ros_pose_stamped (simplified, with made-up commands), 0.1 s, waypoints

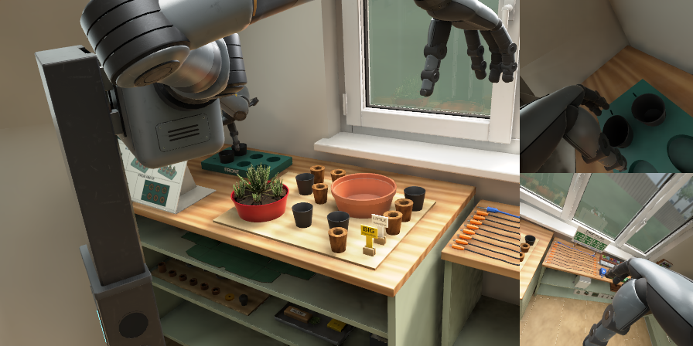R 383 -448 1324, 0 0 -100, 100 0 0, 96, tips 17 -13 122, 29 106 123, 6 107 125, -18 107 121. L 421 680 896, 0 0 -100, 46 -89 0, 82, tips 16 4 124, 28 -94 125, 6 -94 125, -13 -40 62. Base. Camera -189 -998 1520, 37 84 -39, 89 -44 -10
right_pose: {position: {x: 0.3826, y: -0.4484, z: 1.3242}, orientation: {x: 0.706, y: 0.709, z: 0.001, w: 0.001}}
right_gripper: {position: 0.0960}
right_thumb: {thumb_x: 0.0168, thumb_y: -0.0127, thumb_z: 0.1219}
right_index: {index_x: 0.0291, index_y: 0.1060, index_z: 0.1235}
right_middle: {middle_x: 0.0056, middle_y: 0.1070, middle_z: 0.1246}
right_ring: {ring_x: -0.0180, ring_y: 0.1068, ring_z: 0.1211}
left_pose: {position: {x: 0.4211, y: 0.6799, z: 0.8959}, orientation: {x: 0.972, y: 0.234, z: 0.002, w: 0.001}}
left_gripper: {position: 0.0815}
left_thumb: {thumb_x: 0.0164, thumb_y: 0.0040, thumb_z: 0.1238}
left_index: {index_x: 0.0279, index_y: -0.0943, index_z: 0.1248}
left_middle: {middle_x: 0.0056, middle_y: -0.0938, middle_z: 0.1250}
left_ring: {ring_x: -0.0132, ring_y: -0.0404, ring_z: 0.0616}
base: {forward: 0.0000, left: 0.0000, turn_left: 0.000}

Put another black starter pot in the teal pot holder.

right_pose: {position: {x: 0.3820, y: -0.4490, z: 1.3242}, orientation: {x: 0.707, y: 0.707, z: 0.000, w: 0.000}}
right_index: {index_x: 0.0291, index_y: 0.1059, index_z: 0.1235}
left_pose: {position: {x: 0.4414, y: 0.5789, z: 0.9282}, orientation: {x: 0.994, y: 0.112, z: -0.001, w: 0.001}}
left_gripper: {position: 0.0873}
left_thumb: {thumb_x: 0.0165, thumb_y: 0.0053, thumb_z: 0.1238}
left_index: {index_x: 0.0283, index_y: -0.0979, index_z: 0.1247}
left_middle: {middle_x: 0.0056, middle_y: -0.0981, middle_z: 0.1249}
left_ring: {ring_x: -0.0132, ring_y: -0.0400, ring_z: 0.0660}
base: {forward: 0.0000, left: 0.0000, turn_left: 0.001}
